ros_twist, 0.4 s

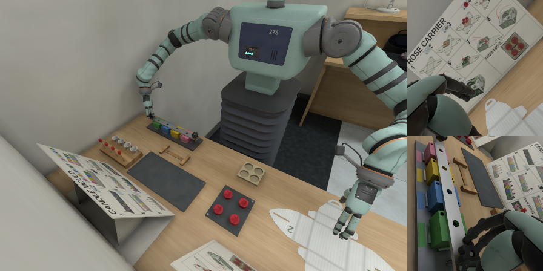R 294 -481 872, 0 0 -100, 76 65 0, 20, tips 10 23 104, 24 53 105, 3 57 105. L 450 399 982, 0 0 -100, -100 0 0, 81, tips 13 10 103, 18 -89 104, 3 -89 105. Base. Camera 813 236 1467, -60 -43 -67, -56 83 -3

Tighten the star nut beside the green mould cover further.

right_twist: {linear: {x: -0.001, y: 0.006, z: -0.001}, angular: {x: -0.01, y: 0.01, z: -1.26}}
right_gripper: {position: 0.002}
right_thumb: {thumb_x: 0.000, thumb_y: 0.000, thumb_z: 0.000}
right_index: {index_x: -0.001, index_y: 0.009, index_z: 0.006}
right_middle: {middle_x: 0.000, middle_y: -0.006, middle_z: -0.002}
left_twist: {linear: {x: -0.001, y: 0.002, z: 0.000}, angular: {x: 0.00, y: 0.00, z: 0.00}}
left_gripper: {position: 0.081}
left_thumb: {thumb_x: 0.000, thumb_y: 0.000, thumb_z: 0.000}
left_index: {index_x: 0.000, index_y: 0.000, index_z: 0.000}
left_middle: {middle_x: 0.000, middle_y: 0.000, middle_z: 0.000}
cmd_vel: {linear: {x: 0.000, y: 0.000}, angular: {z: 0.000}}
